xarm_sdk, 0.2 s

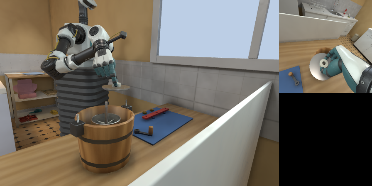R 499 -537 264, 32 10 -94, 36 -93 2, 16, tips 15 25 124, 15 67 125, 7 45 63, -10 42 56, -22 42 51. Base. Camera 746 -1074 366, -26 94 -23, 96 28 4
arm.set_servo_cartesian([498.7, -536.8, 264.4, 178.5, -19.4, 21.3])
arm.set_gripper_position(141)
arm.move_thumb(15.1, 25.2, 124.4)
arm.move_index(15.4, 67.1, 125.4)
arm.move_middle(6.8, 45.1, 63.0)
arm.move_ring(-10.4, 42.1, 55.9)
arm.move_little(-22.1, 42.0, 50.6)
base.move(0.0, 0.0, 0.0)

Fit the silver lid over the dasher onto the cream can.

arm.set_servo_cartesian([501.2, -593.6, 263.9, 179.1, -19.2, 14.2])
arm.set_gripper_position(7)
arm.move_thumb(17.2, 47.1, 118.2)
arm.move_index(18.5, 45.4, 118.4)
arm.move_middle(6.9, 45.1, 62.9)
arm.move_ring(-10.6, 42.3, 55.8)
arm.move_little(-21.5, 41.5, 50.8)
base.move(0.1, -0.1, 0.0)
